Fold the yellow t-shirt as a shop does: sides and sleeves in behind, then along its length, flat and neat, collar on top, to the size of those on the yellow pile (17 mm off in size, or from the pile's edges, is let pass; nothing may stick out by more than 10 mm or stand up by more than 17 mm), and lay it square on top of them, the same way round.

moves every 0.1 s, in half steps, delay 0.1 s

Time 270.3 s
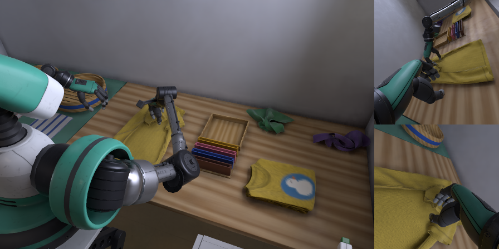C540 R463698494500600501453499588030t515524625i521569626m504570625r487570622l473572609e490665392 L405672484518598502402518489034t515478624i521429625m504428625r487428622l472426609e318667433

R522470489
R525484491502500501500
R532492493
R536496493
R540498490
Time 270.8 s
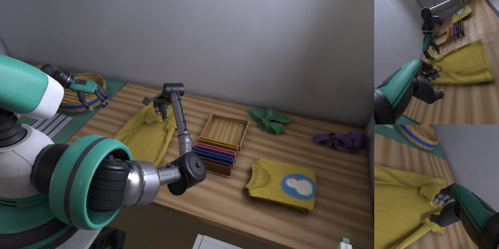C540 R472692491499600504453496588030t515524625i521569626m504570625r487570622l473572609e496664388 L405672484518598502402518489034t515478624i521429625m504428625r487428622l472426609e318667433

R542498491
R542498494
R544496495
R544498495
R543498497
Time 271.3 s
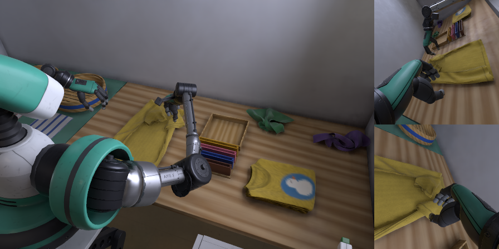C540 R482691489499600503453496588030t515524625i521569626m504570625r487570622l473572609e498663386 L405672484518598502402518489034t515478624i521429625m504428625r487428622l472426609e318667433

R538498498
R535500499
R523500499
R512498500
R503498499
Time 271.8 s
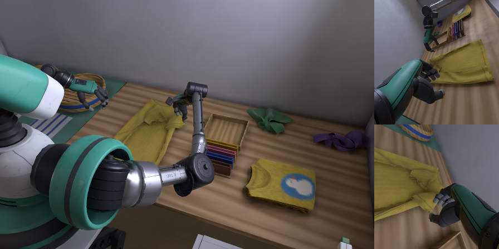C540 R490692489498600503453496588030t515524625i521569626m504570625r487570622l473572609e500661386 L405672484517598502402518489034t515478624i521429625m504428625r487428622l472426609e318667433

hold
hold
R500500500 L506500490500502500500
R499502502 L515500477499504502500
R500504504 L522502464499508502500
R500506504 L528502458501510503500
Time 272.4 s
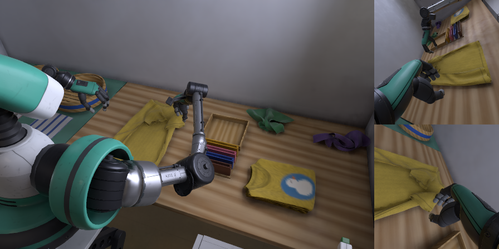C540 R490692489499600503453496588030t515524625i521569626m504570625r487570622l473572609e500661386 L408672480517599501402517491034t515478624i521429625m504428625r487428622l472426609e319668433

R500506504 L531504453501510503500
R499508506 L536504449501510503500
R499508506 L539506446498510503500
R497508505 L544508447500512504500
R500508504 L546510446501512503500
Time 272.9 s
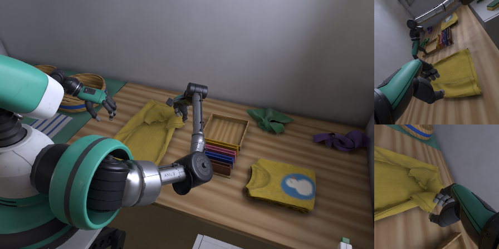C540 R490694491499600503454496588030t515524625i521569626m504570625r487570622l473572609e499661387 L417674467514599500401514501034t515478624i521429625m504428625r487428622l472426609e322669434

R500508504 L548512447501514503500
R500508504 L552514449498514503500
R500510504 L557514452500512504500
R500510504 L561516452501510503500
R498510503 L566516452502510501500
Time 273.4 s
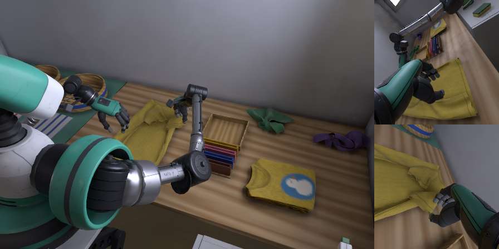C540 R490696492499600503453496588030t515524625i521569626m504570625r487570622l473572609e498661388 L431678454510600499401510513034t515478624i521429625m504428625r487428622l472426609e333672436

R499510502 L569520451501510503500
R500512500 L570524452501510503500
R500510500 L568526456500508500500
R498510499 L566528459500508500500
R498510499 L562530464502508501500
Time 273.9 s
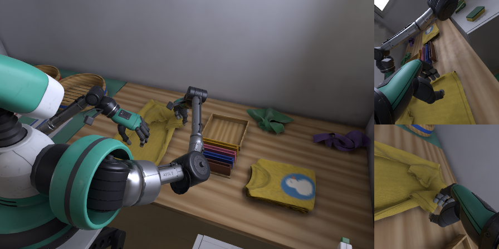C540 R490699493499600503453496588030t515524625i521569626m504570625r487570622l473572609e497662388 L450684441507600498403508521034t515478624i521429625m504428625r487428622l472426609e348674436

R500510500 L556532470502508501500
R500508500 L546534475500508500500
R500508500 L538534482500508500500
R500508500 L528536486
R500508500 L522540489500502500500
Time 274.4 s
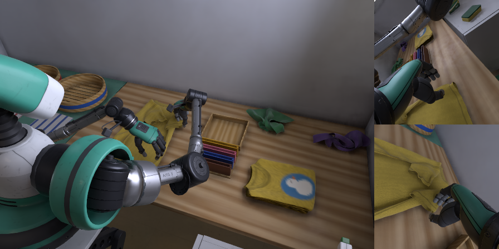C540 R490702493499600503454496588030t515524625i521569626m504570625r487570622l473572609e497663388 L464695434506600498404506529034t515478624i521429625m504428625r487428622l472426609e360676434

R501506498 L517544491
R500504500 L515542494
R500502500 L509530496
hold
L500502500
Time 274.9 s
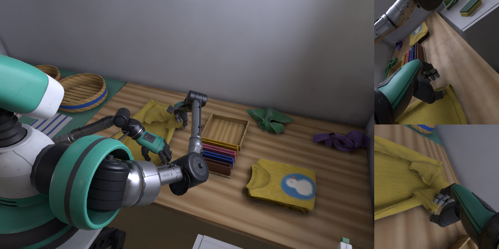C540 R490704493499600503453496588030t515524625i521569626m504570625r487570622l473572609e497663388 L467703433505600498405505529034t515478624i521429625m504428625r487428622l472426609e362677431

hold
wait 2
R500502500 L497500501
R500504500 L494502503
R498506499 L494504503
R498506499 L497504501
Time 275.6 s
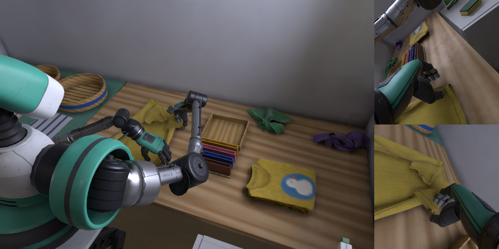C540 R490704493499600503453496588030t515524625i521569626m504570625r487570622l473572609e496663388 L466704433505600498405506529034t515478624i521429625m504428625r487428622l472426609e361678431

R500506500 L499504497
R500506500 L501506498
R500506500 L500506500
R500508500 L500506500
R498508499 L500504500
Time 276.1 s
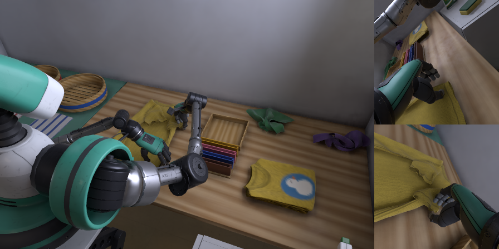C540 R490705493499600504453496588030t515524625i521569626m504570625r487570622l473572609e496664388 L466705433505600498405506529034t515478624i521429625m504428625r487428622l472426609e361678431

L500504500
R501508498 L500506500
Ri500501500 L500506500
L500506500
hold
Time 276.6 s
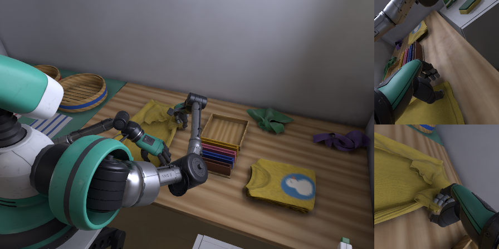C540 R490706493498600504454496588030t515524625i521569625m504569625r487570622l473572609e496664388 L466707433505600498405506529034t515477624i521429625m504428625r487428622l472426609e360678430

L502506501
R500508500
Lt500500501
hold
Rt500501500m500499500r500499500 Lt500500501i500501500m500501500r500502499
R500508500t500506500i500496500m500495500r500495500l500495500 L499508502t500495500i500505500m500505500r500506499l500505500
R498508503m500495500 L496506503t500494500
R497508505t500506500i500496500m500495500r500495500l500495500 L494506503t500494500i500505500m500505500r500505500l500505500
R497508505t500505500i500496500m500495500r500495500l500495500 L494506503t500494500i500505500m500505500r500504500l500505500
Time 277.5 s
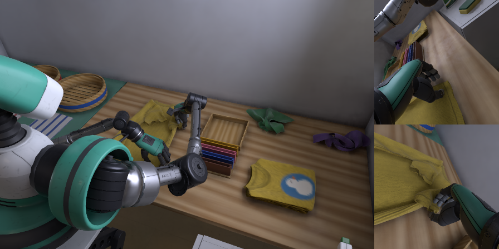C540 R490706493498600504454496588021t515529625i521566625m504565625r487565622l473567609e495664389 L465706433505600499405505529026t515474625i521433625m504433625r487433621l472430609e360678431

R498508503t500505500i500497501m500495500r500495500l500495500 L494506503t500494500i500505500m500505500r500504500l500505500
R497508505t500505500i500497501m500495500r500494500l500494500 L494506503t500495500i500505500m500505500r500504500l500505500
R497508505t500505500i500496501m500495500r500494500l500494500 L494506503t500494500i500506500m500505500r500504500l500506500
R499508506t500506500i500495500m500495500r500494500l500494500 L494506503t500494500i500506500m500505500r500504500l500506500
R500510504t500506500i500495500m500495500r500494500l500494500 L494504503t500494500i500506500m500505500r500504500l500506500
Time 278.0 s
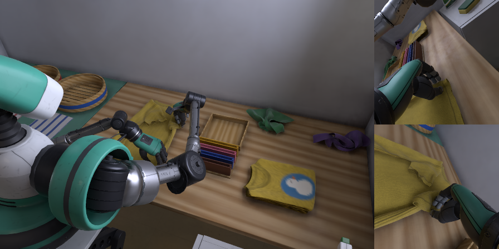C540 R489706495498600504454496588008t515535625i521559625m504558625r487558622l472560610e495663390 L464706434505600499405506529013t515468625i521440626m504440625r487439621l472437609e359678431

R498508503t500506500i500495500m500495500r500494500l500494500 L495506502t500494500i500506500m500505500r500504500l500506500
R499508502t500507499i500495500m500495500r500494500l500494500 L495506502t500494500i500506500m500506500r500504500l501506500
Rt500507499i500494500m500494500r500495500l500495500 L494504503t500493500i500507499m500506500r500505500l501506500
R500510500t500504499m500494499 Lt500492499i500507498m500506499r500505500l500506500
Rt501518494i500491497m501495497 L496506503m500507499r500505500
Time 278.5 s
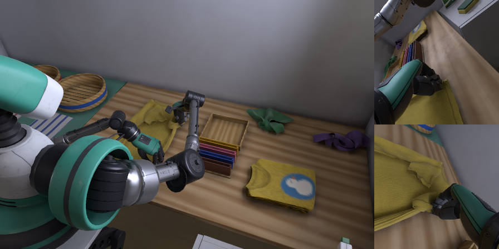C540 R488706496498600504454496588000t515539626i521553626m504552626r487548622l472550610e494662391 L462706434506600499405506529000t515461626i521447627m504447626r487446621l472447610e357679431

Rt503533486i499484493m501492495 L499508502t502483493i499512495m500507496r500506500
R501508498t505541479i498480490m501489493 Lt503470486i498519492m501510494
Lt505461479i497524488m501512492
Rm502489494 Li497524489m501511494
L499506502t505462480
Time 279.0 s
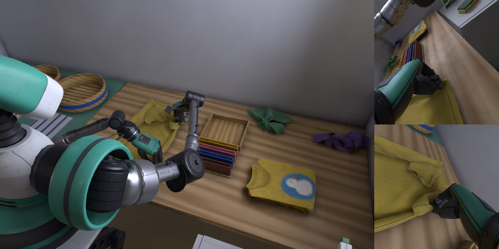C540 R488706496499600504453496588000t514543625i522551626m502550626r487547622l472549610e494662391 L462707434506600499405506529000t515459625i521447626m503450625r487453622l472451610e357679431

Rt505537481
hold
hold
R500496500 L500500500
R502486501497500501500 L500494500
R501474503 L497486501
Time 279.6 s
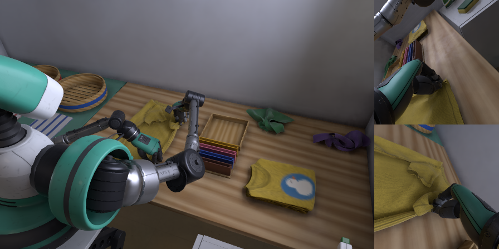C540 R488705496499600503453496588000t515543625i522552626m506552626r487547622l472549610e494662391 L462706435505600498405506529000t516458625i523447626m504451625r487453621l472451610e357679431

R498464503 L496482500
R496458503 L496480500
R496458503500498500500 L496480500
R497458505 L495482502
R494458506 L492484502498500499500
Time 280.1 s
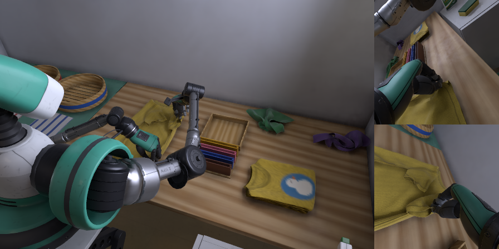C540 R488696496498600503453497588000t515544625i522552626m506552626r487547622l472549610e495659393 L461702435506600498405506529000t516458625i523447626m504451625r487453621l472451610e357678432

R489458508 L488484505497500496500
R485458510 L485484503498500495500
R481460513 L482486504498500495500
R483462514 L482486504498500495500
R483466514 L481488505497500496500
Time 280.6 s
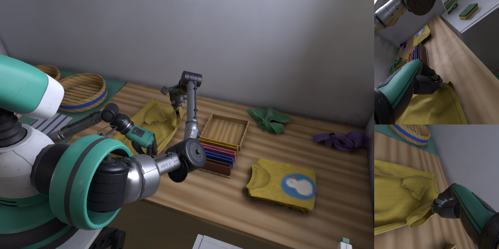C540 R485685499498600503453497588000t515544625i522552626m506552626r487547622l472549610e495655396 L458698436509600497405509529000t516458625i523447626m504451625r487453621l472451610e353678432

R481470513 L482492504497500496500
R482474511 L484494505
R485478510 L485496503499500497500
R492488507
R496496503 L497500501
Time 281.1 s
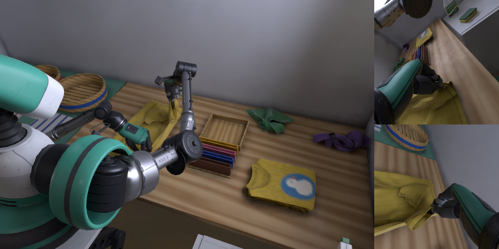C540 R480678502498600503453497588000t515544625i522552626m506552626r487547622l472549610e492651400 L453696437512599496405513529000t516458625i523447626m504451625r487453621l472451610e348678432

R500498500
hold
hold
hold
hold
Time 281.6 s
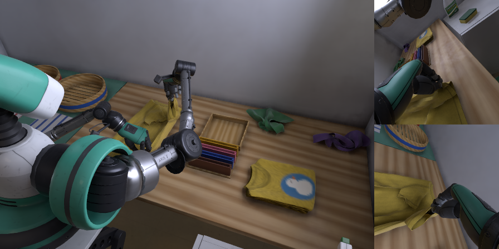C540 R480677503498600503453497588000t515544625i522552626m506552626r487547622l472549610e492651401 L453696437513599496405513529000t516458625i523447626m504451625r487453621l472451610e347678432

R490502506500502500500 L495500502
R481504513500504500500 L489500503499500497500
R474506518500504500500 L485500506
R470508517502506501500 L484498505499500497500
R467512518502506501500 L484500505
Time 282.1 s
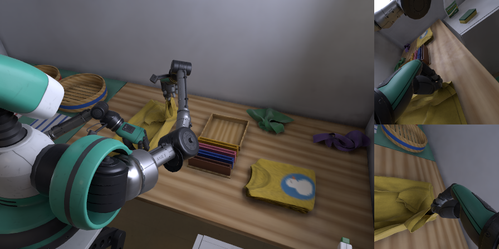C540 R476678505498600503455497589000t515544625i522552626m506552626r487547622l472549610e490651402 L451696438514599495405515529000t516458625i523447626m504451625r487453621l472451610e345678432

R467516518502506501500 L482502504499500497500
R467518518502508501500 L482500504
R467522518503510499500 L481500505499500497500
R468528516503512499500 L483502506
R470532517502512501500 L485506506498500499500
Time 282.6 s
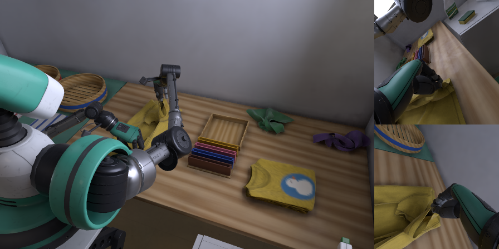C540 R467683510498600504462495592000t515544625i522552626m506552626r487547622l472549610e485652405 L446696439516599495406517529000t516458625i523447626m504451625r487453621l472451610e340678430

R472536517502512501500 L485508506499500497500
R474538513502512501500 L485512506499500497500
R476538510503512499500 L486514504
R479536509503512499500 L489516503498500499500
R483534506502512501500 L490516501499500497500
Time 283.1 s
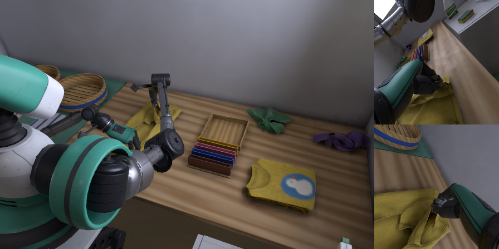C540 R460693514498600506472494596000t515544625i522552626m506552626r487547622l472549610e479655406 L442699440518598494406519528000t516457625i523447626m504451625r487453621l472451610e335679429

R485532506502510501500 L492516502
R488528505503508499500 L492514502
R492524502503508499500 L495512502
R496514500 L497506501
hold
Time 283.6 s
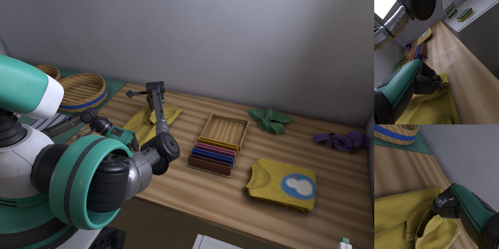C540 R457701515498600508481492598000t515544625i522552626m506552626r487547622l472549610e475659405 L440703441519598494406520528000t516457625i523447626m504451625r487453621l472451610e333679427

R500500500
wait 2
R500498500
hold
R497494501 L497496501
R495492502 L493490501
R493490505 L490486501
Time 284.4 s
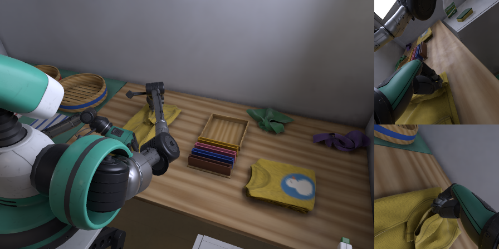C540 R457701516498600508481492598000t515544625i522552626m506552626r487547622l472549610e475659405 L440703441519598494406520528000t516457625i523447626m504451625r487453621l472451610e332679427

R490490506 L487486502
R488492505 L486488504
R488494505 L486492504498500499500
R488498505 L486498504
R488502505 L485502503
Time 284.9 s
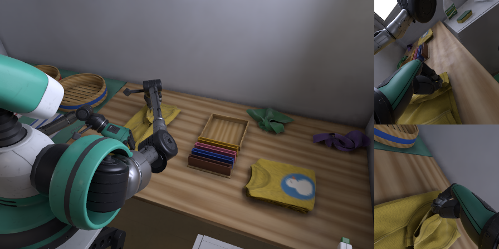C540 R454699517498600508481492598000t515544625i522552626m506552626r487547622l472549610e473657407 L437700442520598493406521528000t516457625i523447626m504451625r487453621l472451610e329678427

R491508504 L484506505
R491510504 L486510504
R492512502 L489514503
R495512502 L491514504
R496508500 L494508503
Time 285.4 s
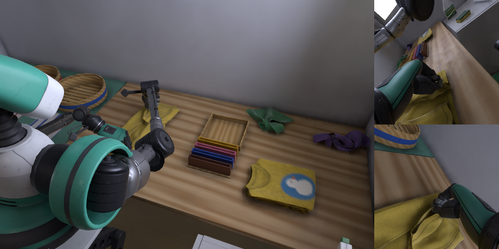C540 R452701518498600508481492598000t515544625i522552626m506552626r487547622l472549610e471657408 L433702443520598493406521528000t516457625i523447626m504451625r487453621l472451610e326678426

hold
hold
R500500500 L501500498
hold
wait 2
R500498500506500501500 L500500500503500504500
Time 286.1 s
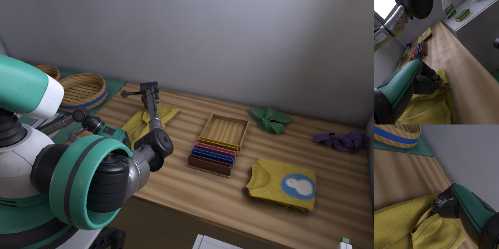C540 R451702518498600508481492598000t515544625i522552626m506552626r487547622l472549610e471657408 L433703443520598493406521528000t516457625i523447626m504451625r487453621l472451610e326678426

R499498502511500501500t504527486i498486493m499493495r500504500l499504500 L500500500502500508500t503473486i497517492m501503497r500496501l499496500
R501500503508500502500t501503496i499502498m498507498r500510500l498514501 L499500502505500512500t500496496i498499499m500491500r499486502l498488501
R501500503t500483500i499515500m498516499r499520501l499522501 L496502503505500516500t500516499i501486499m500484500r499475502l500478500
R499500506t500477500i498518500r500521501l501517500 L495502502506500517500t501522501i503484500m501480501r500482500
R498500508t500477501i498517500m500514501r501513499l501508499 L495502502506500517500t500522501i502483499m501485501r501493498
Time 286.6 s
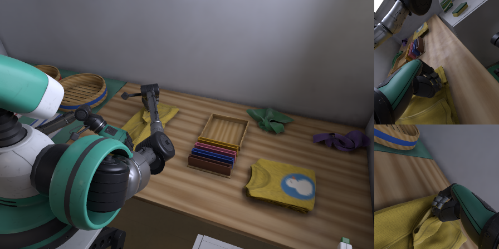C540 R451702519497599513481487597010t515537624i522561625m504562625r487562623l470566611e472659406 L432703444509599496405510529009t515464623i520440626m504439625r486434624l471435610e328677428

R498500508t500490500i499507500m500507500r501506499l502505499 L495500502506500517500t500510500i500492499m500493500r501496498l501494499
R496498507m500503500l501504499 L495500502505500519500t500502500i500498499m500498500
R496498507t500501500 L492498502505500516500i500501500r500497500
R493498508i500499500 L490500506504500514500
R488500505e499492506 L484500507503500511500
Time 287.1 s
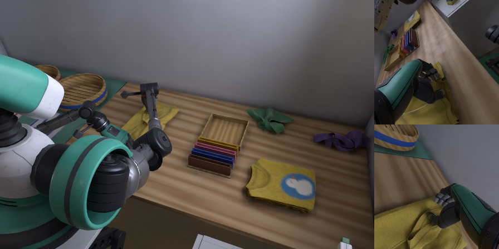C540 R450702521497599513481487597035t515522624i521572626m504572625r488571622l472574609e469657408 L429704445494600501404494529035t515478624i521428625m504428625r487428622l472426609e332675432

R482500504e502492505 L480500507503500506500
R480500503e497494505 L475500509
R476496502e494492503 L474498510
R477496501e495492504 L474496510
R478494502e495492504 L476494510
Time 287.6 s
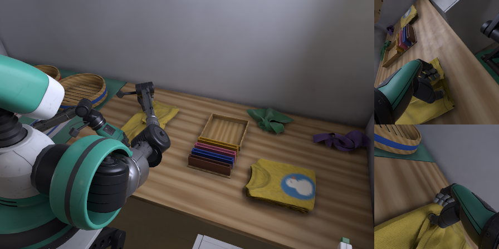C540 R445702522497599513481487597034t515522624i521571626m504571625r488571622l472574609e468654410 L423703447490599503405490529034t515478624i521429625m504428625r487428622l472426609e329673433

R483488502e500492504 L480490507498500499500
R487480502e503488504 L485480506497500496500
R496466500 L489464503498500495500
R502456497 L492452502498500495500
R514454487 L491456511498492495500
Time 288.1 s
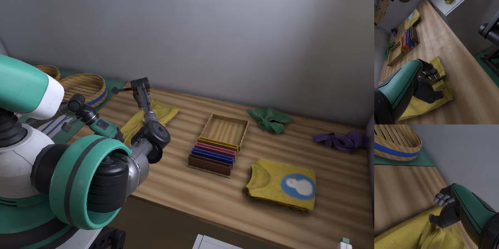C540 R442697523497599513481487597034t515522624i521571626m504571625r488571622l472574609e469652411 L419698449493600502404493529034t515478624i521429625m504428625r487428622l472426609e324671433

R525458480498502499500 L490464522497484496500
R533462475 L486470529499480497500
R535460474496502500500 L487468532499478497500
R537460470 L486466533499476497500
R539462467496500500500 L486466538499476497500
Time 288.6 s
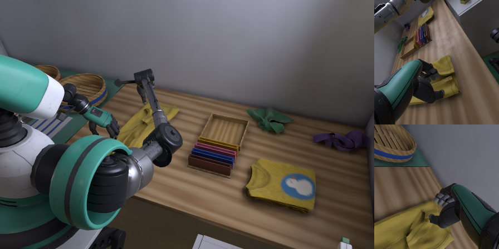C540 R449685517498599511482488598034t515522624i521571626m504571625r488571622l472574609e478652408 L416688455497600500401497513034t515478624i521429625m504428625r487428622l472426609e321668434

R543468464 L487468543501474498500
R547472462497502501500 L489470544501474498500
R548476460497502501500 L488472546500474496500
R549476458 L489472549500474496500
R550478457496502500500 L490474550502474497500
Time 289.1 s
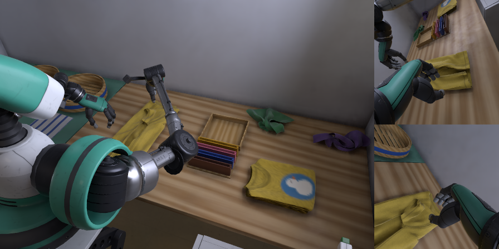C540 R461677507498599510483490598034t515522624i521571626m504571625r488571622l472574609e489654401 L412680467500600499401500489034t515478624i521429625m504428625r487428622l472426609e318665435

R551478455 L492476551502474497500
R551480455 L494478552502474497500
R552482456 L495480554502474497500
R552486456497502501500 L495480554502476497500
R551488455496502500500 L496482553501476498500
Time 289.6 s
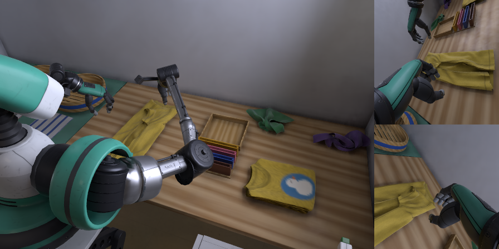C540 R475672495498600509484491598034t515522624i521571626m504571625r488571622l472574609e500655392 L410674481503600501406504465034t515478624i521429625m504428625r487428622l472426609e319663438

R548492456 L498484552501478498500
R546492459 L499488550504480497500
R544494463498502499500 L500490548504480497500
R537496466 L499492543501482498500
R523498479 L499494527501490498500
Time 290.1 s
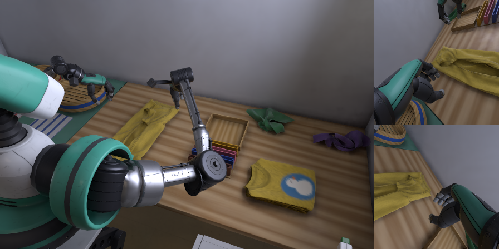C540 R487670484499600507486493599034t515522624i521571626m504571625r488571622l472574609e508655381 L410670495505600503415506448034t515478624i521429625m504428625r487428622l472426609e323661441

L500498509
hold
hold
hold
R501500498 B506500500
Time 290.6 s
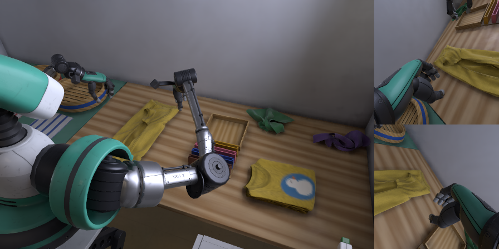C540 R489670482499600506486493599034t515522624i521571626m504571625r488571622l472574609e510655379 L410670497506600503416507446034t515478624i521429625m504428625r487428622l472426609e324661442

B514500500
B521500500
B522500500
B518500500
B509500500
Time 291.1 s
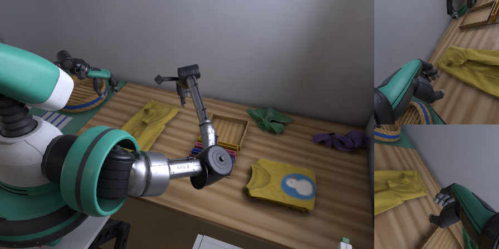C540 R493671491499600506486494599034t515522624i521571626m504571625r488571622l472574609e513655386 L413671506505600503416506446034t515478624i521429625m504428625r487428622l472426609e327661449

hold
hold
hold
hold
hold
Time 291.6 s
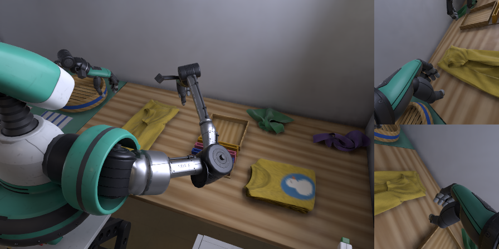C540 R492670491499600507486493599034t515522624i521571626m504571625r488571622l472574609e514655388 L413670506506600504416507446034t515478624i521429625m504428625r487428622l472426609e327661451

hold
hold
hold
hold
R499502511499504502500t500498500i500502500m500502500r500503500l500502500 L513500514498498499500t500502500i500497500m500498500r500498500l500498500
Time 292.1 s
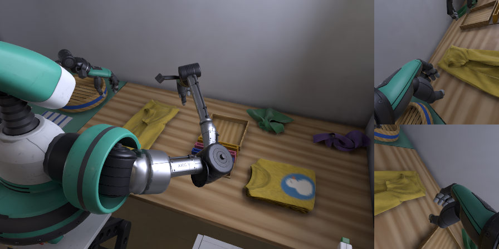C540 R493670491499600507486493599034t515522624i521571626m504571625r488571622l472574609e514655388 L413670506506600504416507446034t515478624i521429625m504428625r487428622l472426609e327661451

R495504520500508504500t500495500i500504500m500504500r500505500l500504500 L526500528498496499500t500504500i500495500m500496500r500496500l500496500
R492506527500512504500t500496500m500504500l500504500 L533502535498496499500t500504500i500496500
R491508529500514504500 L537504537498494499500
R490510531500514504500i500501500 L540504539497492496500
R491512532502516505500 L543504542497492496500
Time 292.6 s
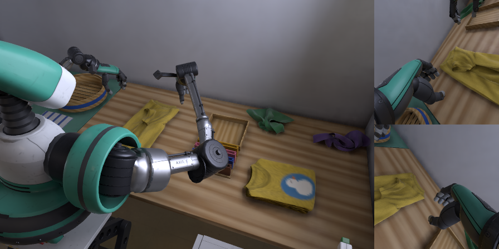C540 R491672498496600506497494600042t515518624i521575626m504576625r488576622l472578609e510655393 L422671515507600501419506442042t515482624i521424625m504424625r487424622l472422609e338660455

R490514534501518507500 L544510543497492496500
R490518534501518507500 L546512544499492497500
R489520533501518507500 L544516543497492498500
R489522533501520507500 L545516542497492496500
R489524533501520507500 L545520539497490496500
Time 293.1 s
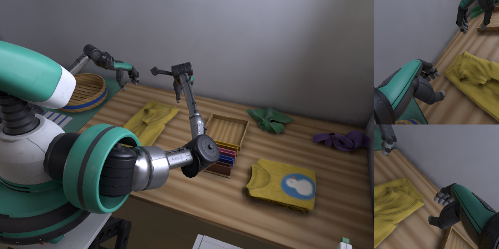C540 R488677506490599507512494599042t515518624i521576626m504576625r488576622l472578609e505656398 L433674526509600498423505437042t515482624i521424625m504424625r487424622l472422609e350657459

R490526531501520507500 L542522535497490496500
R491526529501518507500 L541524532497490496500
R489528528499516506500 L540526531497490496500
R489532528501510503500 L537528528499492497500
R487534527 L536530522499492497500
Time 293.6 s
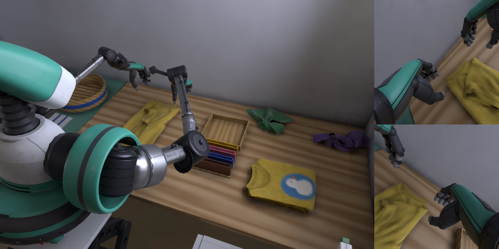C540 R485684514485598508529497596042t515518624i521576626m504576625r488576622l472578609e498657404 L444681534512599495429505430042t515482624i521424625m504424625r487424622l472422609e364652460

R489536524 L533534519
R491536520 L532540516
R494538515 L529546514
R496536507 L525550509
R496534503 L515546506
